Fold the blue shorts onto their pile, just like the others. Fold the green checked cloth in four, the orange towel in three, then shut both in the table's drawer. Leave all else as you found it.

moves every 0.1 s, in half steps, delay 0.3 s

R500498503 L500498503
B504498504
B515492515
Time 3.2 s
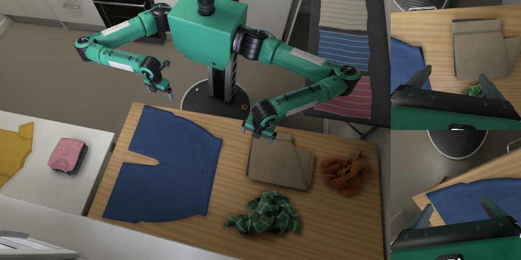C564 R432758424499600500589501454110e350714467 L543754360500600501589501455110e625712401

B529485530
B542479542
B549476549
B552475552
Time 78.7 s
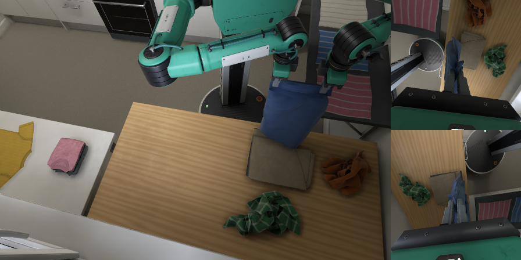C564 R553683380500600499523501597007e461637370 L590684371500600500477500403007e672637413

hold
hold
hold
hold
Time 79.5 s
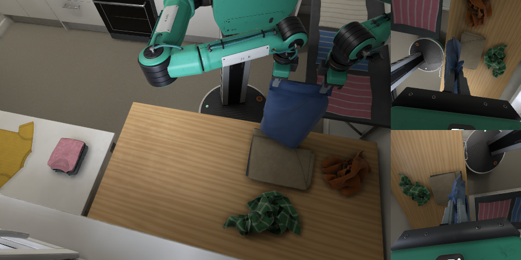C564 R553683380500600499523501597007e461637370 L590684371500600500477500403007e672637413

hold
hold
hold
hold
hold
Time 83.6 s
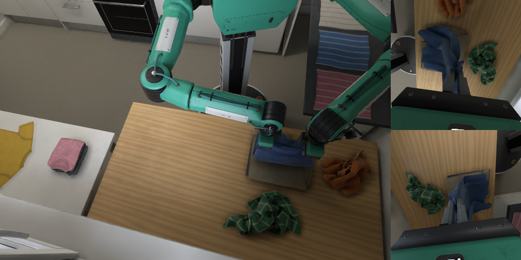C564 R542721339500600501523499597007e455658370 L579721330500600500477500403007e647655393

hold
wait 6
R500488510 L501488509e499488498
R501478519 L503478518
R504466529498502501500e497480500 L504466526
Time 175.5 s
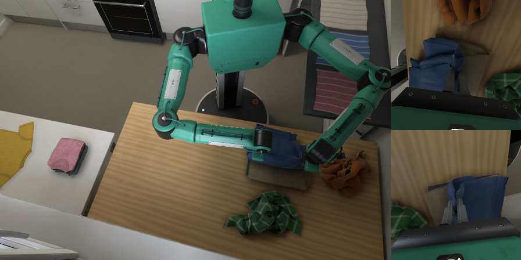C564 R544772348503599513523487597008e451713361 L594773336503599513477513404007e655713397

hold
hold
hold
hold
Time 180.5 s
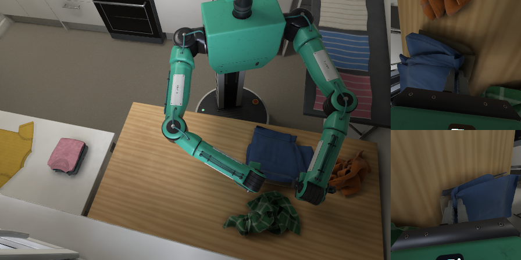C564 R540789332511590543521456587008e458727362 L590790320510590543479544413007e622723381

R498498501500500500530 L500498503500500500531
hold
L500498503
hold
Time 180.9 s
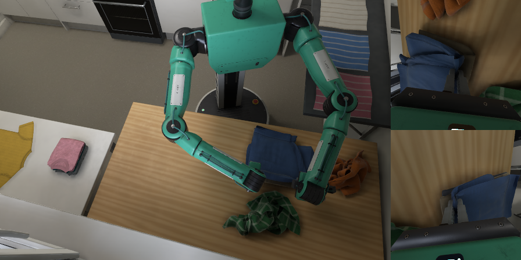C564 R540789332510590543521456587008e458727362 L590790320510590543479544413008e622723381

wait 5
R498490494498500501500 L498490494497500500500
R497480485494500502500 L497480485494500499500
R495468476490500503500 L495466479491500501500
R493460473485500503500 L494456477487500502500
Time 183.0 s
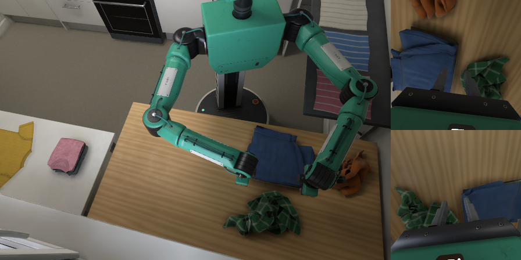C564 R524764321502600509523491597038e442709363 L586766311503599511477511403038e634708384

R500500503
R500496503
B501501499
B506506494
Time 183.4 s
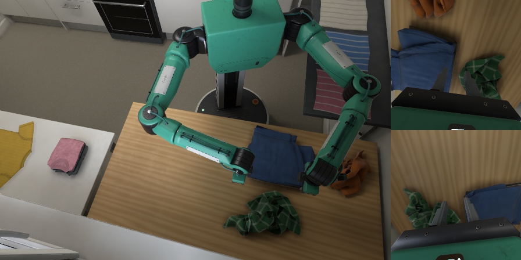C564 R522762321501600505523495597038e440707363 L586764311502600507477508403038e636707385

B517514483
B529524471
L505506496500500500500 B538531462
L505504496 B544536457
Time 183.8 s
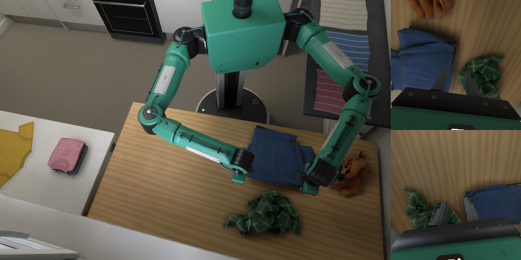C564 R521762321501600505524495597038e440706363 L585763310502600507476508403038e636707384

B546537455
B543535457
B536530463
B527522472
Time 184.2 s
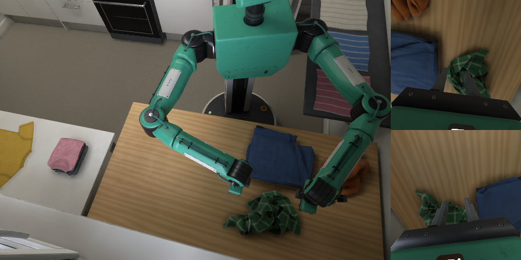C564 R519763308502600505534495594038e442707360 L581764291503600507467508406038e638707360

B515513484
hold
hold
hold
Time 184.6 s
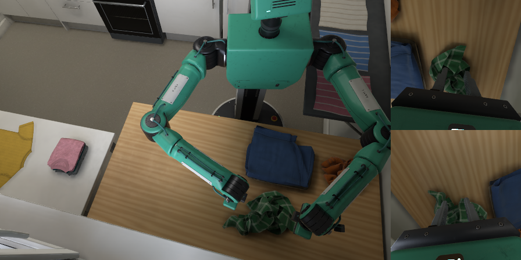C564 R514762296502600505544495590038e443706356 L575764272503600507457508410038e639707335

hold
hold
hold
hold
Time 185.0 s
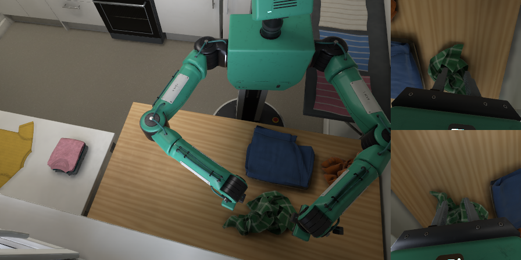C564 R513762297502600504544495589038e442706356 L574763272504600506456507411038e639707333

hold
hold
hold
R498498497500494500510 L503498500500504500518
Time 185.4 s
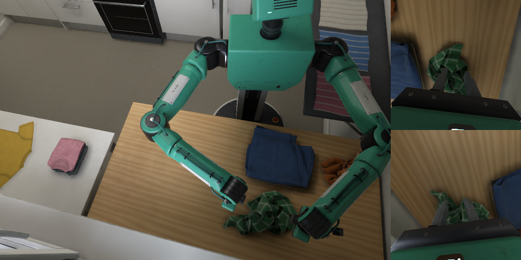C564 R513762296502600505544495589038e443706356 L574764272504600507456508411038e639707333

R497500492498488501500 L506498501498506501500
R496500488498480501500 L507500500497510502500
R496502484497474502500 L510504500497514502500
R493506480496470501500 L512506499497518502500
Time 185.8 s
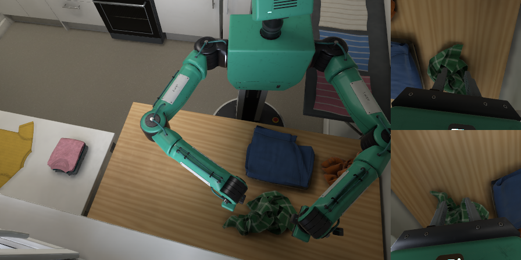C564 R513762296502600505543495590048e443706356 L574763272504600507455507411049e639707333

R492510479496468501500 L510508497497520502500
R490512480497468500500 L510510497497520502500
R490514480498468501500 L512514499497522502500
R490516480498468501500 L512516499497522502500
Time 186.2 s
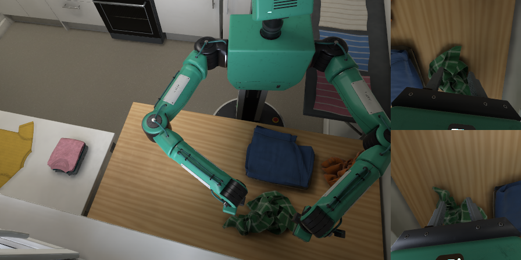C564 R512763292501600503527497596048e444707355 L576764271503600504446505416056e642708334

R492516481496466501500 L509518499498522501500
R493518483497466500500e509504496 L509520499498522501500
R493520483497466500500 L510520500498524501500
R493522483497468500500 L510522500498524501500
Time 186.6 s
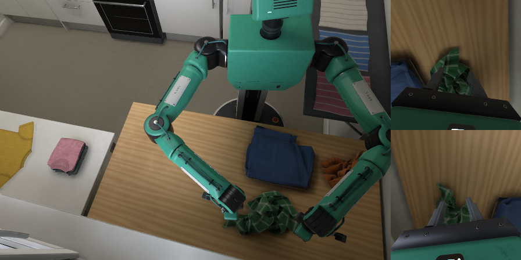C564 R510766287500600502503498600048e446709354 L578768270501600501434502425056e644710334

R494524485498468501500 L510522500498524501500
R494524485500468500500 L509524499498526501500
R492526486500468500500 L509526499500526500500e498508501
R492530486498468501500 L508532501500528500500
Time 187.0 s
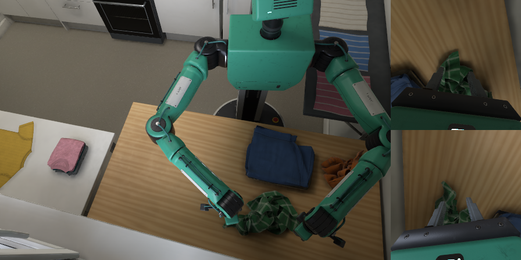C564 R509771283500600500479500598048e447710353 L580772270501600500422501437056e646712335

R493536487498468501500 L507534500500528500500
R495538489500470500500 L507538500500526500500
R494536492500474500500 L506534501500522500500
R495526494499480498500 L504528502500518500500
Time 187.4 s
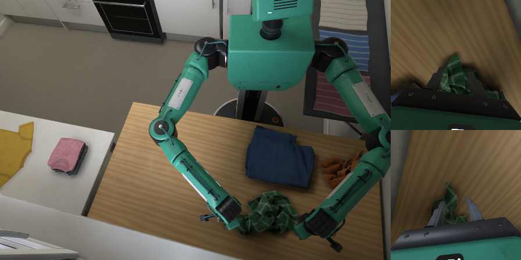C564 R507777280500600500457500590048e449714353 L582778269500600500411500453056e647714335

R498518497499486498500 L504518502500512500500
R498508501 L501508502500506500500
hold
hold
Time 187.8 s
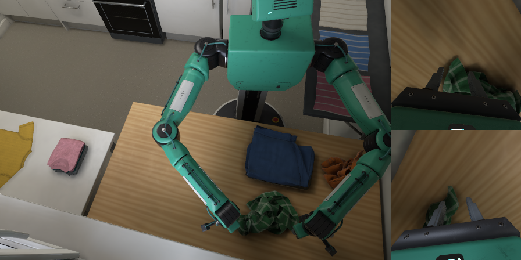C564 R506785277500600501440500580048e451718352 L583786269500600500405500469056e647718336

hold
R498514497498500501500e512506496 L497516500500494500500
R497532492e518514494 L496534495500486500500
R497544492e521520492 L496544495500486500500
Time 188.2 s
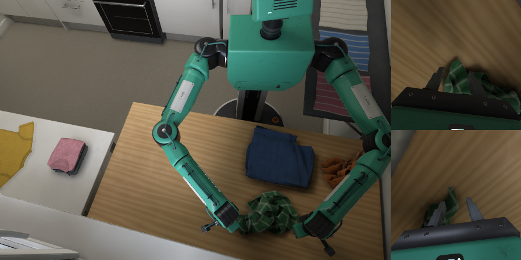C564 R506786277500600500438500578048e451719352 L583787269500600500404500471056e647719336

R496546495 L498542497500492500500
R499540498 L499540498498496501500
R500536500 L498538501
R500524503 L501524502
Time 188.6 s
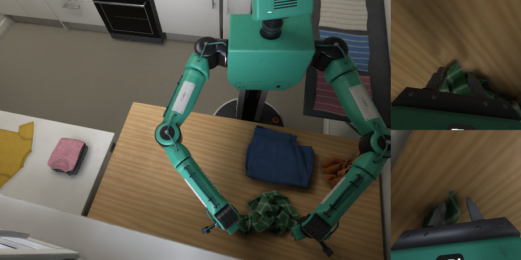C564 R505793275500600500438500578048e453721352 L583794268500600501407500464056e645722335

hold
L500496500499500498500
L500496503
hold
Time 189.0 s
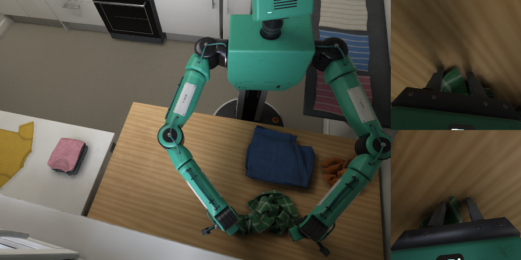C564 R505800275500600500438500578048e455725352 L583801267500600500407500463056e643726336

hold
hold
R501500502 L500500503
R501502502
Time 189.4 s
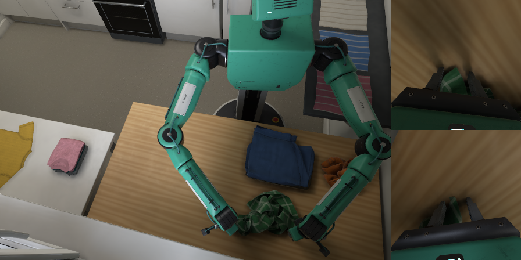C564 R505800275500600500438500578048e455725352 L582801267500600500407500463056e643726336

R500504503 L501502502
R500504503 L501502502
R500504503 L500504503
L498504501
hold
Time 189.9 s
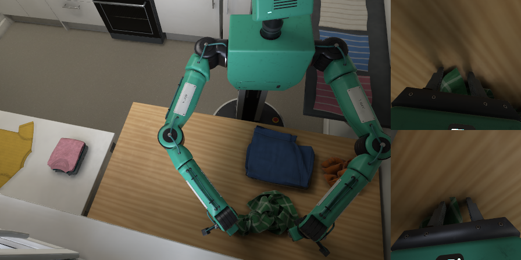C564 R505800275500600500438500578048e455725352 L583802267500600500407500463056e643726336

hold
hold
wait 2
R500504503500498500460 L500504503500500500460
R500504503500498500460 L500504503500500500460
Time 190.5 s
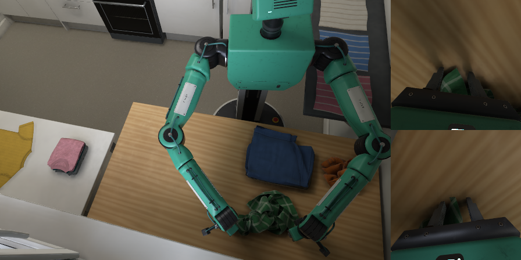C564 R505800275500600500438500578048e455725351 L583802267500600500407500463056e643727336

R501504502500500500463 L500502503500500500460
L498502501500500500490
R500502500 L498502501500500500492
L501502502500500500493
L500502503500500500494
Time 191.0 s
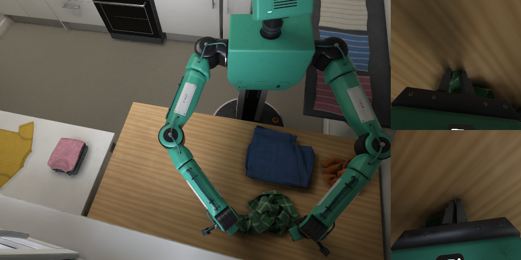C564 R505800275499600500437499578003e455725351 L583802267500600500407500464015e643727336

L501502502
hold
L501502502499500498495
L501500502
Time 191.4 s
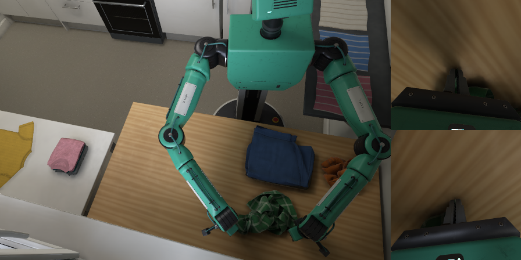C564 R505800275500600501438499578003e455725351 L582802267500600500407500464005e643727336

hold
L501502502
hold
R500500500
